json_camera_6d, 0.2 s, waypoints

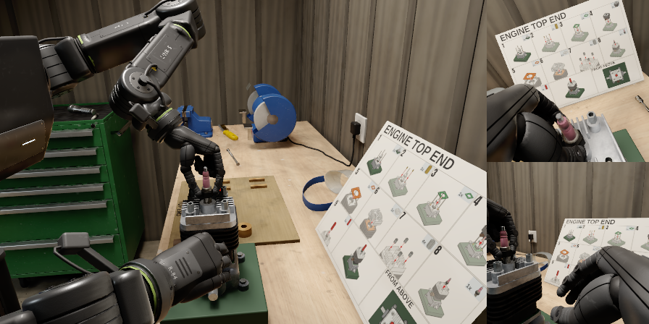R -63 130 476, -2 31 95, 85 -49 18, 11, tips 13 27 105, 18 51 105, 3 51 105, -10 52 102, -23 53 92. L -63 48 600, 14 99 -1, -97 13 -22, 8, tips 13 -26 104, 13 -54 105, 6 -38 53, -9 -36 47, -18 -35 43. Base. Camera 462, -4 -94 -35
{"right": {"position": [-0.063, 0.130, 0.476], "rotation": [-0.520, -0.815, 0.256, 0.854, -0.488, 0.178], "gripper": 0.011, "thumb": [0.013, 0.027, 0.105], "index": [0.018, 0.051, 0.105], "middle": [0.003, 0.051, 0.105], "ring": [-0.010, 0.052, 0.102], "little": [-0.023, 0.053, 0.092]}, "left": {"position": [-0.063, 0.048, 0.600], "rotation": [0.220, -0.045, -0.974, -0.966, 0.129, -0.224], "gripper": 0.008, "thumb": [0.013, -0.026, 0.104], "index": [0.013, -0.054, 0.105], "middle": [0.006, -0.038, 0.053], "ring": [-0.009, -0.036, 0.047], "little": [-0.018, -0.035, 0.043]}, "base": [0.000, 0.000, 0.000]}

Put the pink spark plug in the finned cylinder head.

{"right": {"position": [-0.063, 0.130, 0.476], "rotation": [-0.520, -0.815, 0.257, 0.854, -0.488, 0.179], "gripper": 0.011, "thumb": [0.013, 0.027, 0.105], "index": [0.018, 0.051, 0.106], "middle": [0.003, 0.051, 0.105], "ring": [-0.010, 0.051, 0.102], "little": [-0.023, 0.054, 0.092]}, "left": {"position": [-0.063, 0.055, 0.603], "rotation": [0.221, -0.044, -0.974, -0.966, 0.128, -0.225], "gripper": 0.000, "thumb": [0.014, -0.033, 0.102], "index": [0.014, -0.047, 0.103], "middle": [0.005, -0.038, 0.053], "ring": [-0.009, -0.036, 0.047], "little": [-0.018, -0.035, 0.043]}, "base": [0.000, 0.000, 0.000]}
